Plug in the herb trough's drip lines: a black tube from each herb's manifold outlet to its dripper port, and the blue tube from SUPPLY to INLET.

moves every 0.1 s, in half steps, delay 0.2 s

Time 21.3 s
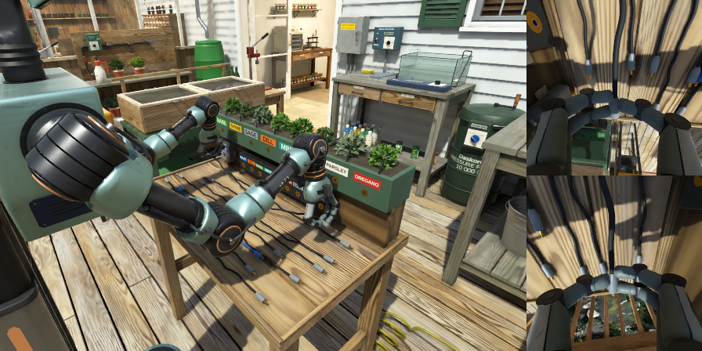C527 R537628427522597491578488562005t500487630i512508631m488510632e468603385 L441627548496597523421511440005t500512630i512491630m488490631e387601486

R473416486517494472500 L482420478524508476500t500476481i500519487m500523485
R472422488518492474500 L485430473523510480500
R471434498518488480500 L497448470519514487500m500522485
R473460513515482492500 L514476469511522497500t500478483i500517489m500521487
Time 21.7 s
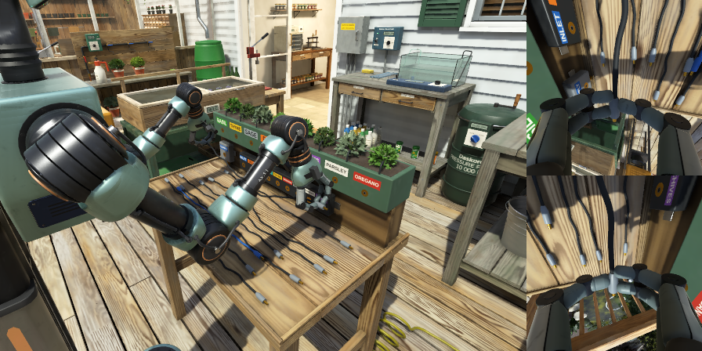C527 R533612425538592503572468562005t500487630i512508631m488510632e461606385 L438612544511592537421531447005t500512630i512491630m488489632e380604485

R478484531510474501500 L531500467504530507500t500481486i500515491m500518489
R481498542507470506500 L543516467498532514500t500482487i500514491
R481502551506466508500 L547520468495534515500
R481502551505464510500 L545522470495534515500
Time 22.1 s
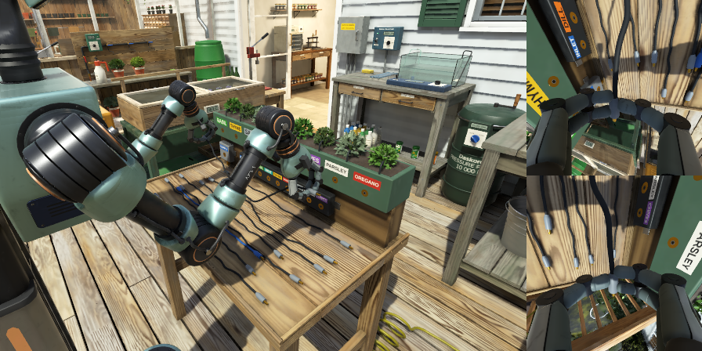C527 R527605431540590519559459570005t500487630i512508631m488510632e457607387 L443609537518590539412533466005t500512630i512491631m488490632e383607479

R481500551503464509500 L543520469495536515500
R481500549502464507500 L545520470493536515500
R481502551502462507500 L545522470492534514500
R483502549500464506500 L543522473492534514500
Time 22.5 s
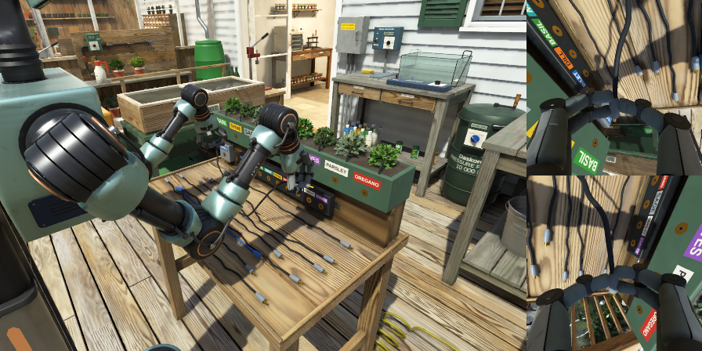C527 R523606442528591530542461582005t500487630i512508631m488510632e458605389 L452614531517593531403521488005t500512630i512491631m488490632e392606473

R484502547500464506500 L542520471492534514500
R482500545501464504500 L542518473490534514500
R482502545503464505500 L540520472490534512500
R482502545508464502500 L542520471493536508500
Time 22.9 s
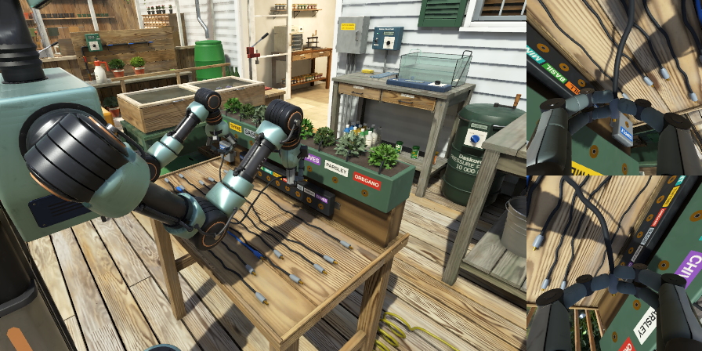C527 R520607451517592535524462589005t500487630i512508631m488510632e460602392 L460618526514596523401512508005t500512630i512491631m488490632e398604471

R483502543510466501500 L542520471494538505500
R483500543513466500500 L542520471498538501500
R483500543515466498500 L542522471498538499500
R483502543517468499500 L543522469500538500500
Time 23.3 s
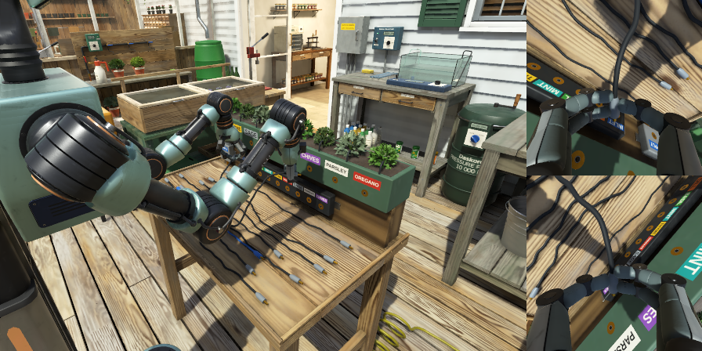C527 R517607460506591542502458591005t500487630i512508631m488510632e462600394 L469622521513598514406507533005t500512630i512491631m488490632e404601469

R485502543517468499500 L543520469501538498500
R484502545515466498500 L543520469501538498500
R484502545516466496500 L543522469499538498500
R482502545518466497500 L542522471498538499500
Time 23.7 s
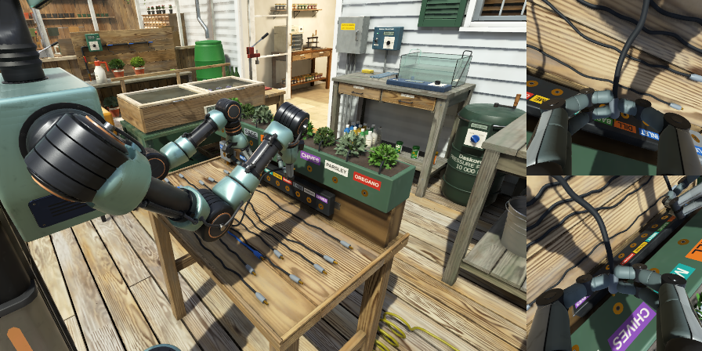C527 R513608471495585553478448582005t500487630i512508631m488510632e464598395 L479628514517598510420508560005t500512630i512491631m488490632e409599465

R482502545517466499500 L539524474498536499500
R485502543515468498500 L537528480501528498500
R485504543513470498500 L531536488501520498500
R487508542511476499500 L521542498
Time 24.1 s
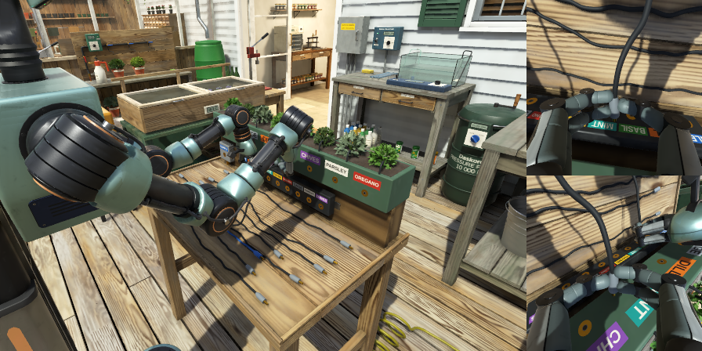C527 R510609481482579559459440568005t500487630i512508631m488510632e466595397 L488634509519598504437509578005t500512630i512491631m488490632e412596464

R493512538508484500500 L513540504
R498514529 L509534505
R500510515502498499500 L506518502t500481486i500515491
L502506501t500482487
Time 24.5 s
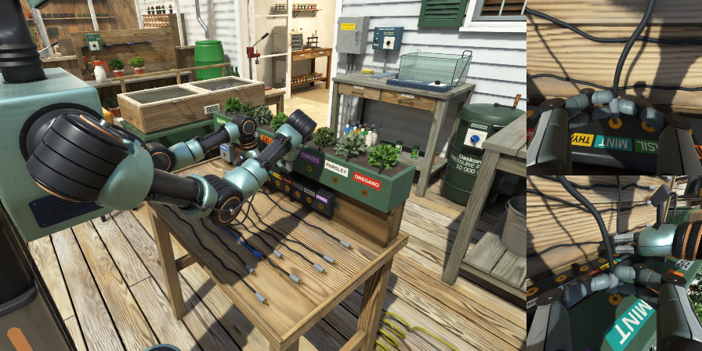C527 R508612489475575561451436559005t500487630i512508631m488510632e469591400 L492642509519598503441509580005t500512630i512491631m488490632e414594465

hold
hold
hold
R505498504500498500500 L505496504498500501500
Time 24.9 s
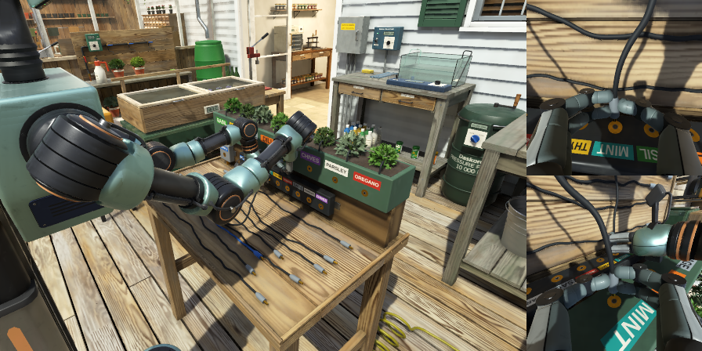C527 R508612490475575561450436558005t500487630i512508631m488510632e469591400 L493643509520598504441509580005t500512630i512491631m488490632e414594465

R512496510499496502500 L512496510497500503500
R517496511 L515494513497500503500
R516496511 L513496512
R512498508 L510496509
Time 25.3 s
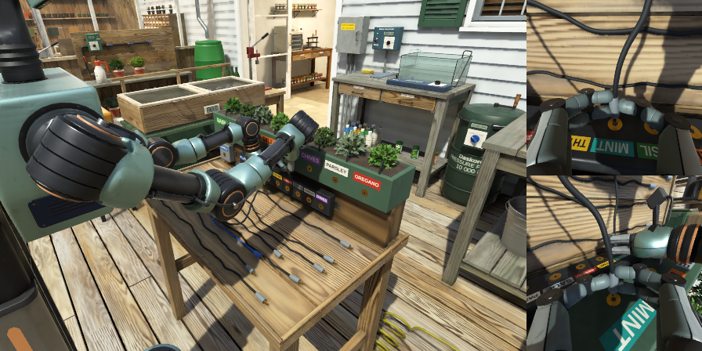C527 R510612491473575560450436558005t500487630i512508631m488510632e470589400 L494643511518598502441509580005t500512630i512491631m488490632e415591467

R510496507 L508496507t500481486i500515490
L508498507t500478484i500517489m500520487
Lt500477481i500519487m500522485
Lt500476480i500520486m500523484
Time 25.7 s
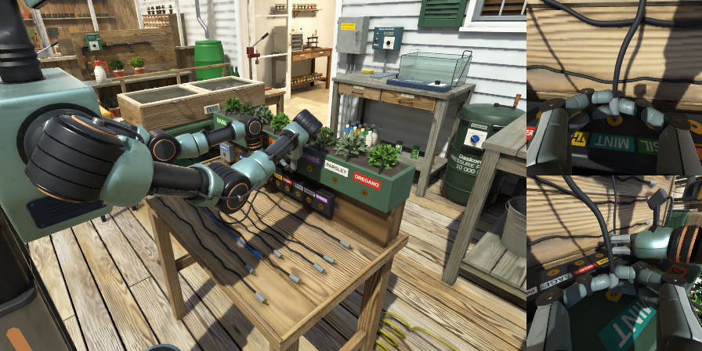C527 R512612493473575560450436558005t500487630i512508631m488510632e474585402 L496643512517598501441509580005t500512630i512491631m488490632e418586470

R507498504501500498500
hold
hold
R510498507 L512496510
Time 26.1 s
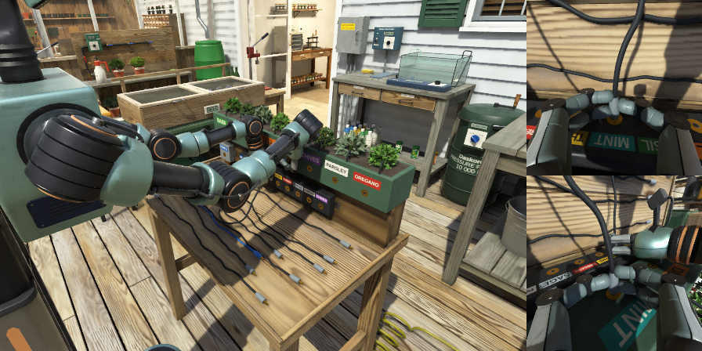C527 R512612493473575560449436558005t500487630i512508631m488510632e474584402 L496643513517598501441509580005t500512630i512491631m488490632e418585471

R517498513501502498500 L519496514
R523498520 L525496520
R527498523 L527496523
R527498521
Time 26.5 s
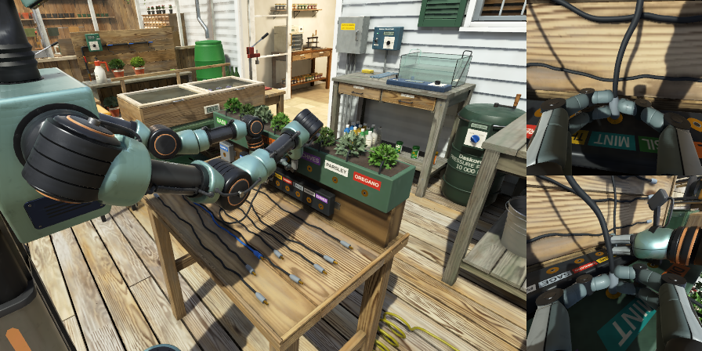C527 R513612493473576560449436558005t500487630i512508631m488510632e475583402 L497643513517599501441509580005t500512630i512491631m488490631e419583472

R517498511 L513496512
R507498504 L505496504
R497498497 L495498496
R493498494 L493498496
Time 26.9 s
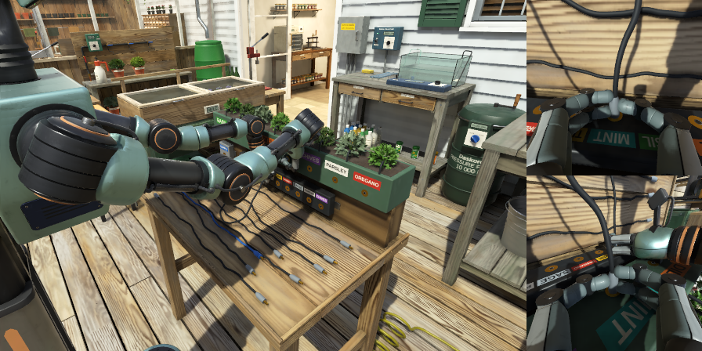C527 R514612494474575560449436558005t500487630i512507631m488509632e476580403 L498643514517598501441510580005t500512630i512491630m488490632e421579474

hold
L497496497
hold
Rt500525481i500480486 Li500519487m500522485
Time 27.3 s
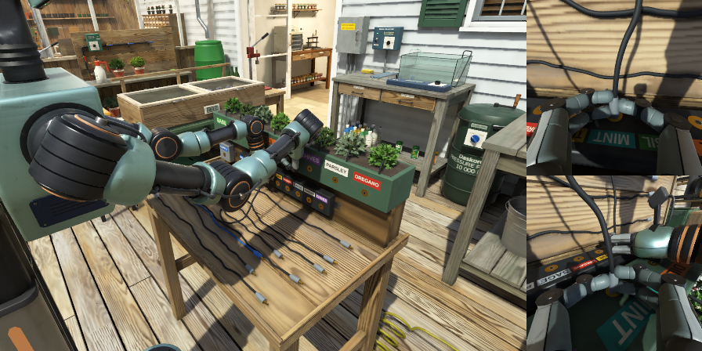C527 R513612494474575561449436558004t500487630i512507631m488509632e474584402 L498643514518598501441510580005t500512630i512491630m488490632e418585472

Rt500518487i500487491m500485489 Lt500483487i500513491m500516490
Rt500505495i500501497m500499495 Lt500497495i500500497m500502496
Rt500493500i500511499m500509498 Lt500508500i500490500m500492499
Rt500491501i500513500m500511499 Lt500510500i500488500m500490499
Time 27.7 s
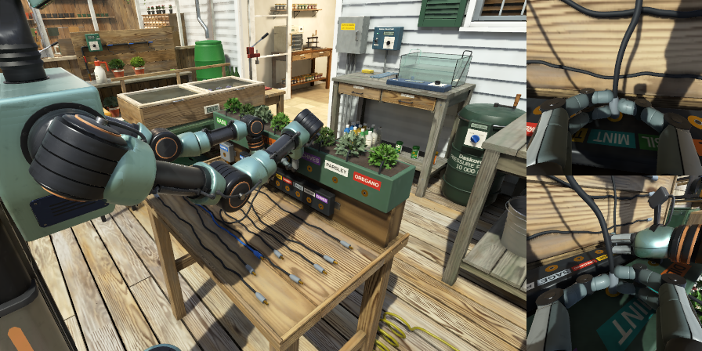C527 R513612494474575560449436558005t500487630i512508631m488510631e474584402 L497643514518598501441509580005t500512630i512491631m488489631e418585471

Rt500490502i500513501m500511501 Lt500510501i500488501m500489500
Rt500495500i500506501m500506501 Lt500505500i500495500m500494500
Rt500499499i500501500m500501500 Lt500501500i500499500m500499500
Rt500501499 Lt500499500
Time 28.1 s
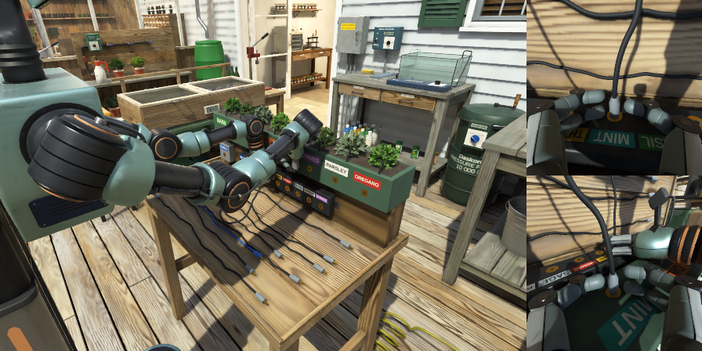C527 R513612494474575560449436558025t500478630i512521630m488520630e474584402 L497643513518598502441509580025t500522629i512479631m488480630e418585471

hold
hold
R500490492 L495488496
R505482485 L491478495
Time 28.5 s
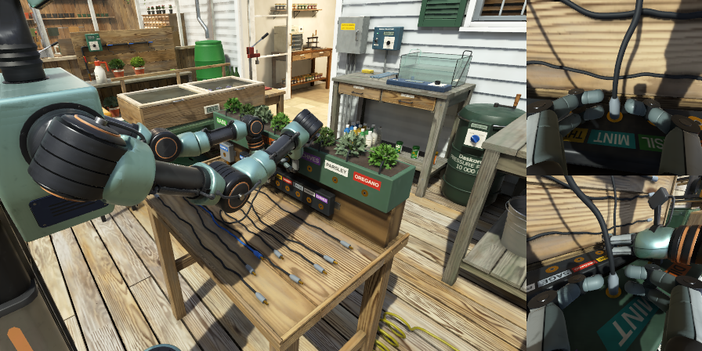C527 R513612494474575560449436558025t500478629i512520630m488520630e474584402 L497643513518598501441509580025t500522629i512480630m488480630e418585471

R512470466 L480460490
R521464450497500495500 L469446484
R533482431489500488500 L466432481
R544510417482500482500 L470424483
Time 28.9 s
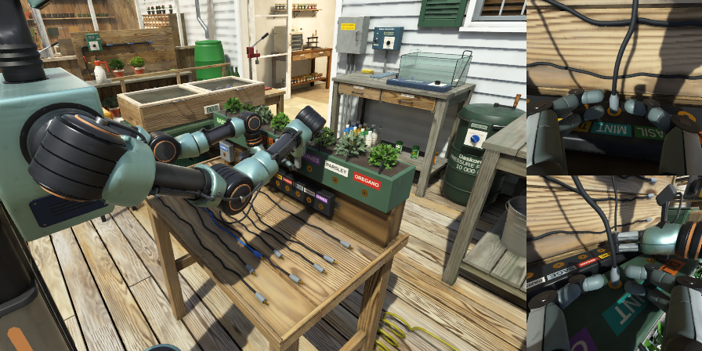C527 R516608488475576560449437559025t500479629i512520630m488520630e475586399 L494636512518598502441510580025t500521629i512480630m488480630e416589469

R549530412477500479500 L482416490499500502500
R552536411476500476500 L493412496
R552538411476500476500 L500408500
R550538411476500476500 L498410499501500498500
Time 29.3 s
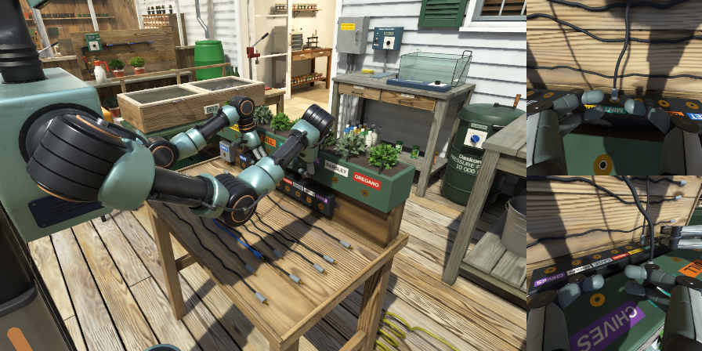C527 R526612471487587548441454566025t500479629i512520630m488520630e477590393 L490620510517598502441509580025t500521629i512480630m488480630e417589468

R550536409476502476500 L491422503507500492500
R550536409476502476500 L480442511510498488500
R550536411476500476500 L461486532509498497500
R551538413476500476500 L445520557507498506500
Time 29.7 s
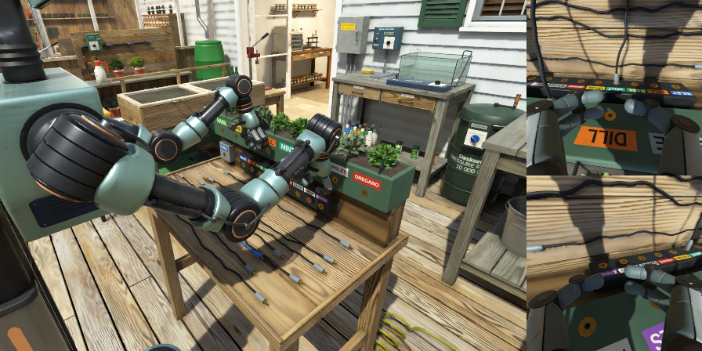C527 R536619454501594535436473572025t500479629i512520630m488520630e478594388 L489605511521598504441509580025t500521629i512480630m488480630e419586469

R551538415476502476500 L437544571505498510500
R551538413476502476500 L433548576507498511500
R549538414476500476500 L429550575510498509500
R547540420477500479500 L430548573511498505500
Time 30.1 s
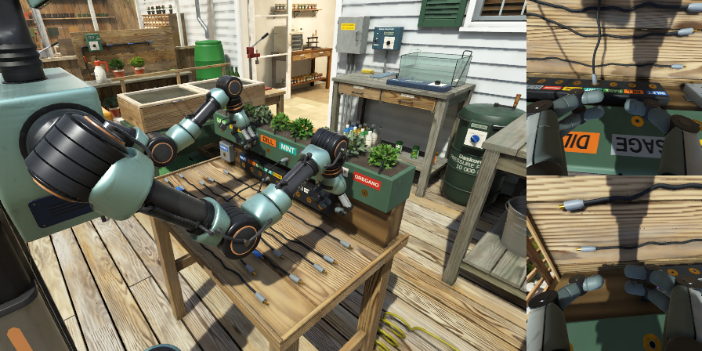C527 R549629434519597517434499575025t500479629i512520630m488520630e478600378 L477611524517598510439502579025t500521629i512480630m488480630e411591475

R538544444486500485500 L433548572511498503500
R525544472492500491500 L432548574511498503500
R511528491 L432550574514498502500
L430550573514498502500
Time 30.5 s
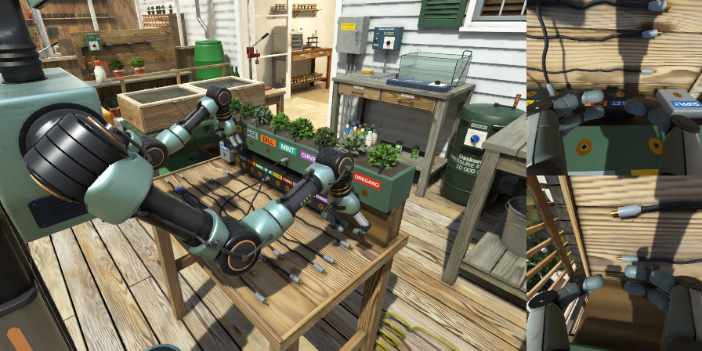C527 R558638422529595507434515574025t500479629i512520630m488520630e478602372 L463621539513598518438494578025t500521629i512480630m488480630e399596482

R498498499 L430550573514498502500
L438548569511498503500
L457552554508498502500
L479550535504498501500
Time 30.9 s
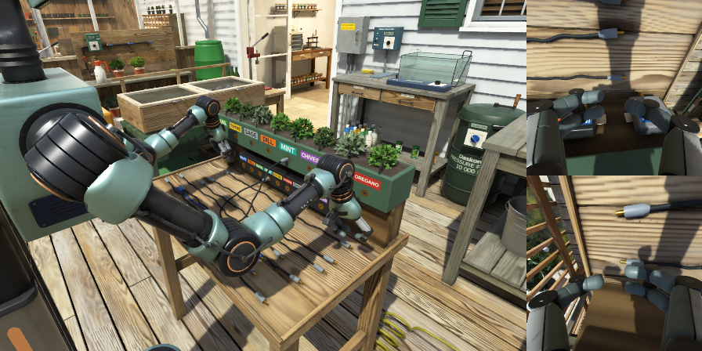C527 R558639422530595506434516574025t500479629i512520630m488520630e478603372 L451631553511596526437487577025t500521629i512480630m488480630e390600486

L493532517
hold
L499498498502500499500
hold
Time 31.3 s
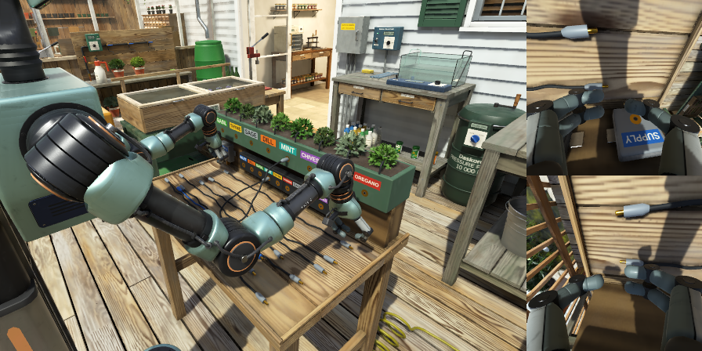C527 R558639422530595506435516574025t500479629i512520630m488520630e478603372 L447639560510595528437484576025t500521629i512480630m488480630e385600488

hold
R508528507500504500500 L508526507500502500500
R519558514500506500500 L518556516500506500500
R519566514500506500500 L518564516
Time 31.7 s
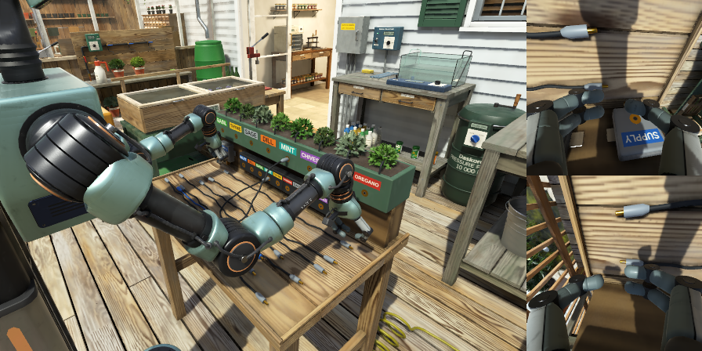C527 R558639422530595506435516574025t500479629i512520630m488520630e478603372 L447639560511595529437484576025t500521629i512480630m488480630e385600488

R512548508501504498500 L512548510
R502528501 L502528501501502498500
R492514493 L493514494
R480504484 L478504483
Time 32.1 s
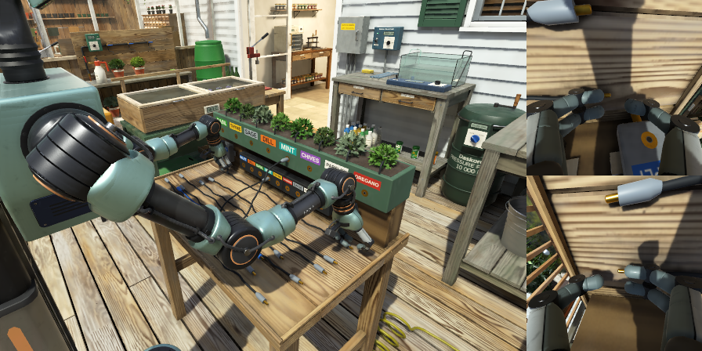C527 R562652424530595505438516576025t500479629i512520630m488520630e479601375 L450652563511595528439484578025t500521629i512480630m488480630e388599488

R468502474 L466500475
R461502470 L461500470
R463498470m500501501 L462498472m500499501
R477484479 L477484480
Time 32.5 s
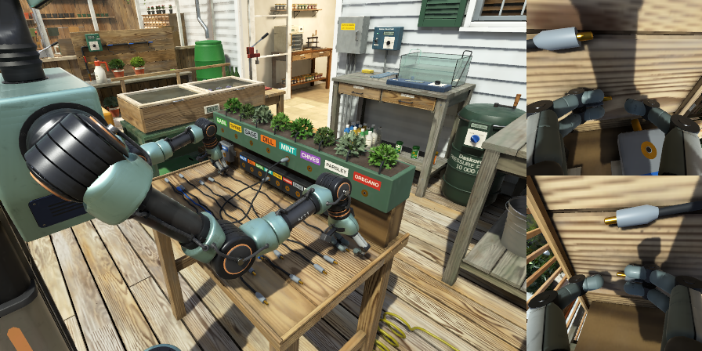C527 R557653420531595506438516577024t500479629i512520630m488519630e474606370 L445652559512595529439484578024t500521629i512480630m488481630e382604486

R491470489498502499500 L490470491500498500500
R498462499500510500500 L499462498500490500500
R496468505504520501500 L501466496499480498500
R496476505506530502500 L506476495497470495500
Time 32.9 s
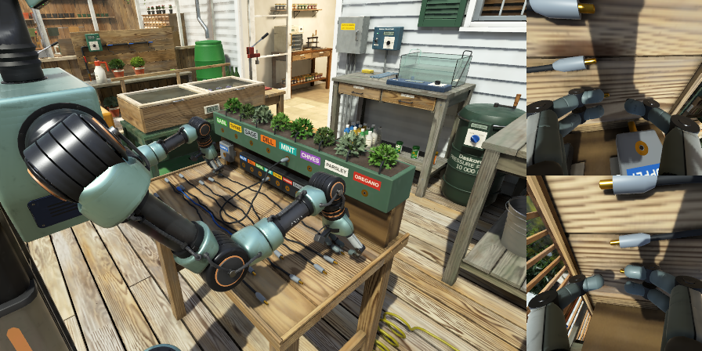C527 R554649418531595505438516577024t500479629i512520630m488520630e472608368 L442649556512595529439484577025t500521629i512480630m488480631e378606485

R494488505506536502500 L506486493497464495500
R494494505506538502500 L504494493497462495500
R494496507506538502500 L504494493497462495500
R496494507506538502500 L506494493497462495500
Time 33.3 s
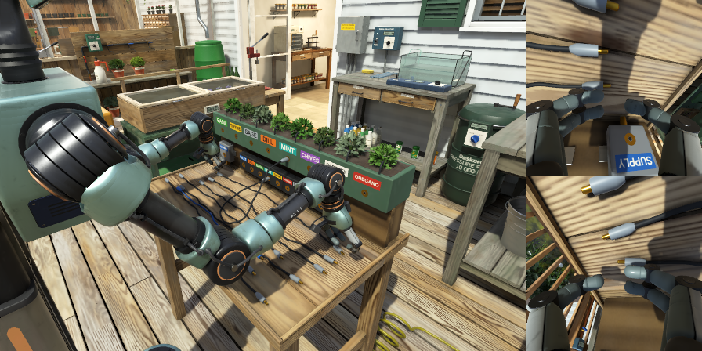C527 R553645419531595501459512591024t500479629i512520630m488520631e473606371 L443645555508595529421488560025t500521629i512480630m488480631e381605484

R496494505506538500500 L506494493497462495500
R494494505506538500500 L504496493498462493500
R494494507506540502500 L504494493498460493500
R496494507506538502500 L504492493498460493500
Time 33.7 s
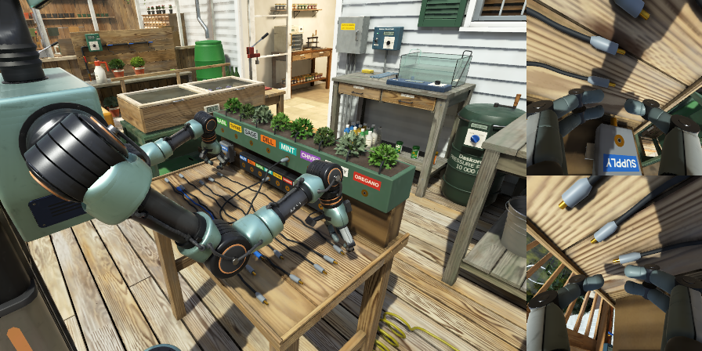C527 R552645420530595497485508599024t500479629i512520630m488520631e473605375 L444644554504596529407492537025t500521629i512480630m488480631e385604484

R496494505506538502500 L506494493497462495500
R494494505506538502500 L506496493497462495500
R496494507506538500500 L504494493497462495500
R494496507506538500500 L504492493498462493500
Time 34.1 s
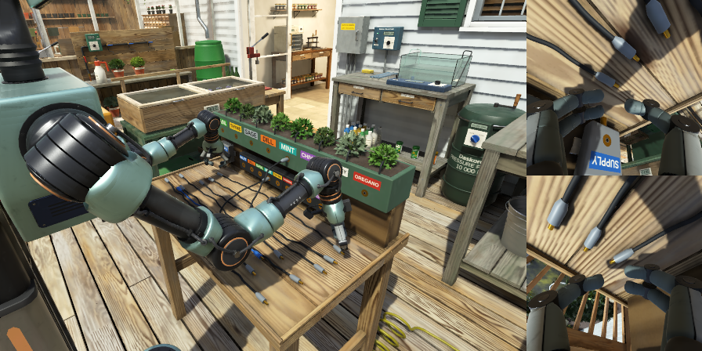C527 R552644422527596493513504599024t500479629i512520630m488520631e474603378 L446644553499596528401497509025t500521629i512480630m488480631e388602484

R494494505508538500500 L504494495498462493500
R496492505508538502500 L504494495497462495500
R496494505506538502500 L506494493497462495500
R496494505506538502500 L506494493497462495500
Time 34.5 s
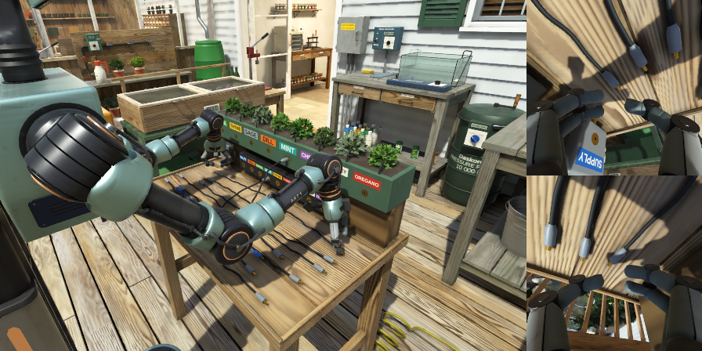C527 R551643423524597491540499592024t500479629i512520630m488520631e475601380 L447643552496597525402501482025t500521629i512480630m488480631e391600484

R494494505506540502500 L504494493498462493500
R496494505506538500500 L504492493498462493500
R494496505506538502500 L504494493497462495500
R496494505506534502500 L504494495497466495500
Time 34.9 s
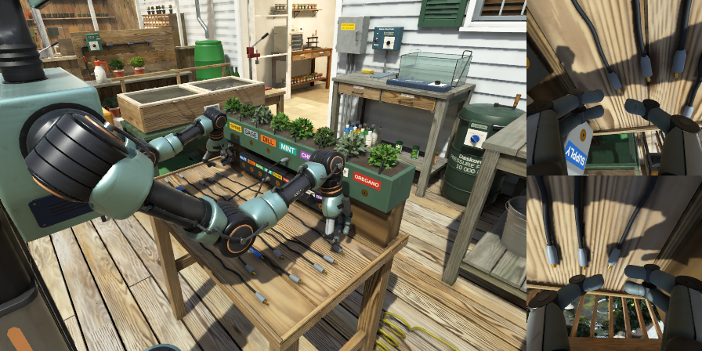C527 R550642425520597488560497580024t500479629i512520630m488520631e476599382 L448642551494597523409504459025t500521629i512480630m488480631e393599484

R497494503506528502500 L503496497497472495500
R498496501504516499500 L501496496499482498500
hold
R496498499500500500500
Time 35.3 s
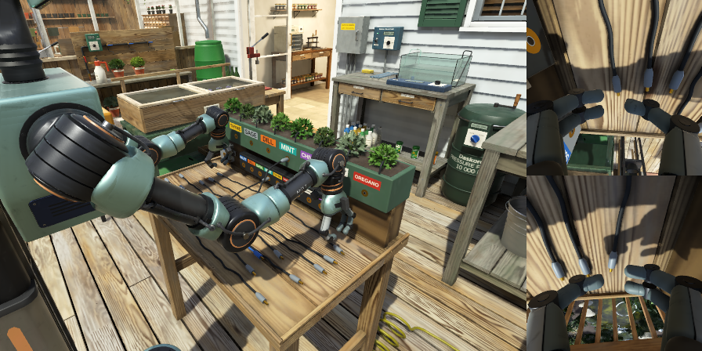C527 R550642426517598488577495564024t500479629i512520630m488520631e478597384 L449642551492598519421506440025t500521629i512480630m488480631e395597485

hold
R498500499500502500500 L498500499501500498500
R500510500500508500500 L499512498501492498500
R500520500500516500500 L499524498500484500500
R499532502500524500500 L501536496500478500500
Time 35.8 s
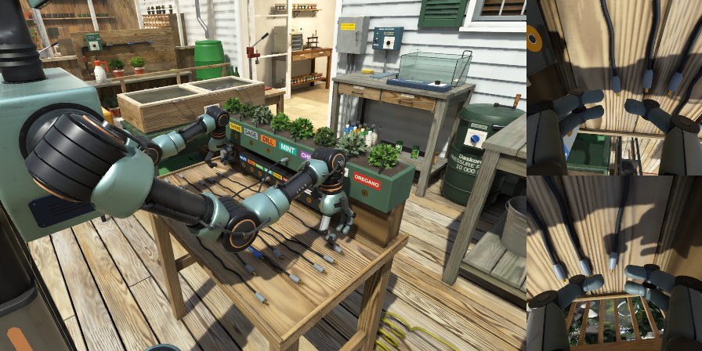C527 R549642426517598488578494562024t500479629i512520630m488520631e478597384 L449642550493598519422506438025t500521629i512480630m488480631e395597485

R499538502500528500500 L502542499501478498500
R498542499500520500500 L501542498501486498500
R498540499 L501536498500494500500
R496530499501502498500 L499526498500498500500
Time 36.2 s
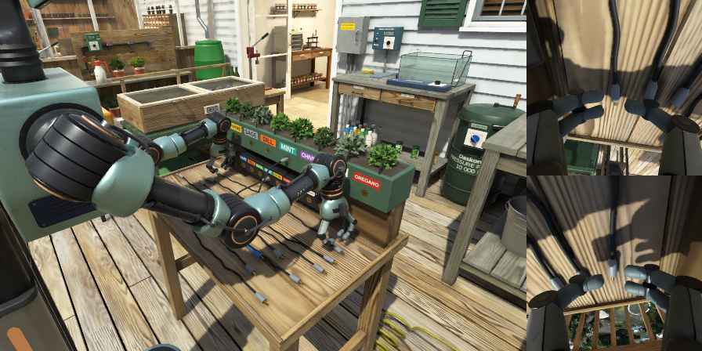C527 R550648426514598485586495551024t500479629i512520630m488520631e479595385 L449649550490598518430506429025t500521629i512480630m488480631e397596485

R499518498 L499516498
R499508498 L497508497
R499502498
Ri500500501
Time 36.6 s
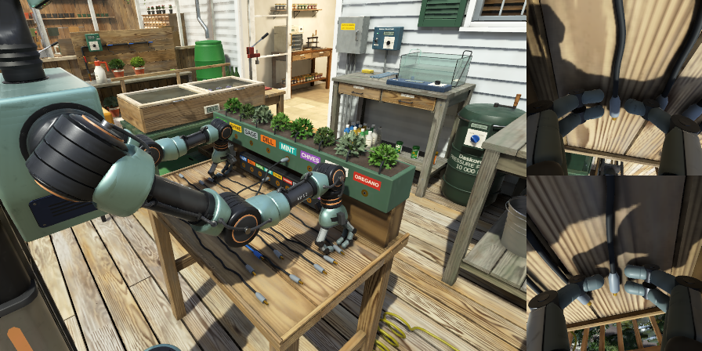C527 R550655426515598485588494547024t500479629i512520630m488520631e479595385 L449655550490598518433506426025t500521629i512480630m488480631e397596485

hold
Rt500504500i500497501m500496500 Lt500496501i500504501m500504500
Rt500505500i500496501m500495500 Lm500505500
Lt500496501i500505501m500505500
Rt500503500i500495500m500495500 Lt500496500i500505500m500505500
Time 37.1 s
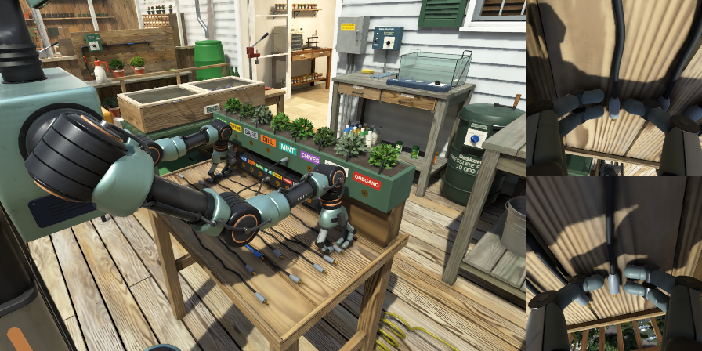C527 R550655426515598485588494547023t500479629i512520630m488520631e479595385 L449655550490598518433506426023t500521629i512480630m488480631e397596485

Rt500503500m500495500 Li500505500m500505500
Ri500496500m500495500 Lt500497500i500505500m500505500
Rt500503500i500496501m500495500 Lt500497500i500504501m500505500
Rt500498500i500496501m500500499 Lt500501500i500504501m500500499
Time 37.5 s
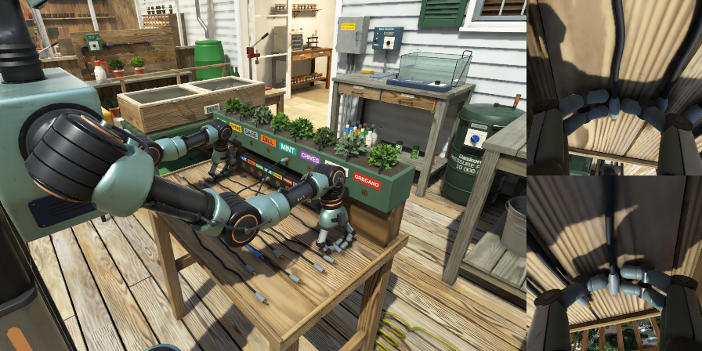C527 R550655426515598485588494547012t500485629i512514630m488513631e479595385 L449655550490598518433506426012t500515630i512486630m488487631e397596485

Ri500496501m500501500 Li500504500
Ri500496501 Lt500500499i500500501m500501499
Ri500496501 Lt500490494i500506496m500509496
Ri500496501 Lt500481488i500513492m500516491
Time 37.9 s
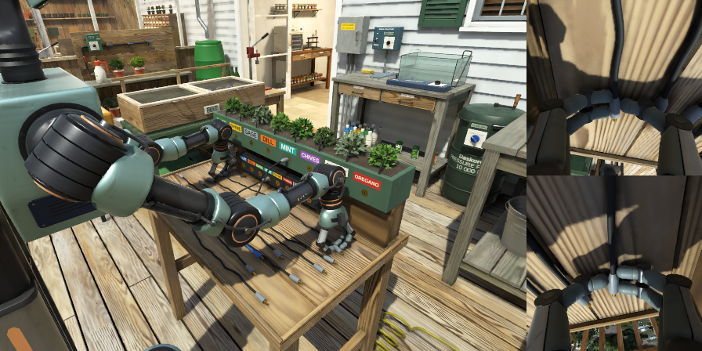C527 R550655426515598485588494547010t500484629i512511630m488512631e479595385 L450655550490598518433507426010t500516630i512490630m488488631e397596485

Rt500506498i500498499m500496498 Lt500476482i500518488m500520487
Rt500515492i500492495m500489494
Rt500523485i500485490m500482489 Lt500480486i500515491m500518490
Rt500523483i500482488m500481488 Lt500483489i500513493m500516492
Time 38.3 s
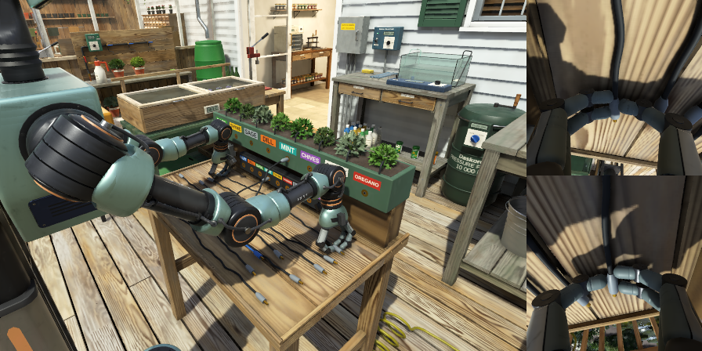C527 R550655427515598485588494547008t500484629i512508630m488511630e479595385 L449655550490598518433506426005t500512628i512491629m488489630e397596485

Lt500484489
Rt500522483i500481488m500480487 Lt500481486i500515491m500518489
Rt500522483 Lt500479484i500517489m500520487
Lt500477482i500519488m500522486
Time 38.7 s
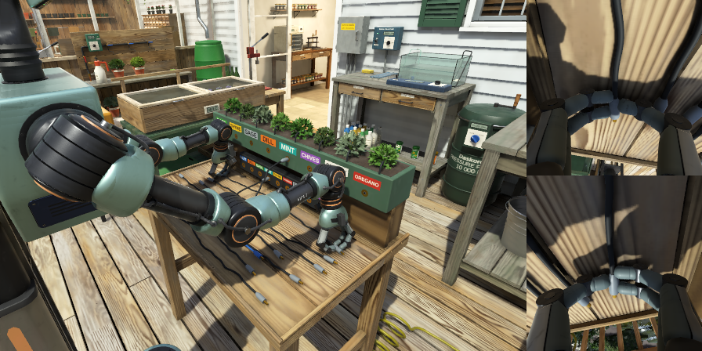C527 R550655426515598485588494547005t500487628i512508629m488511630e479595385 L449655550490598518432506427005t500512629i512491630m488490631e397596485

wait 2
R498498499 L499498498
R496488499 L499488498
R496472501 L501472496t500478483m500521487
R493450504t500520485i500482489m500481489 L505450491t500481486i500516491m500519489
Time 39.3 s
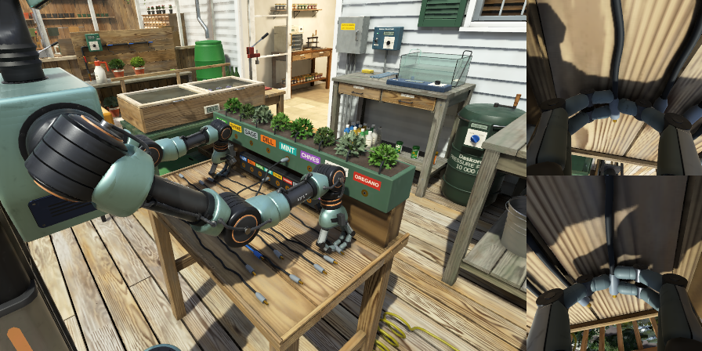C527 R550655426514598485588494547005t500487629i512508630m488511630e478595385 L449655550490598518432506426005t500512629i512491630m488490631e397596485

R489438509t500517488i500485491m500484491 L506438487t500482488i500514492m500517490
R490456505 L503456489
R496480501 L500478494
L499496498
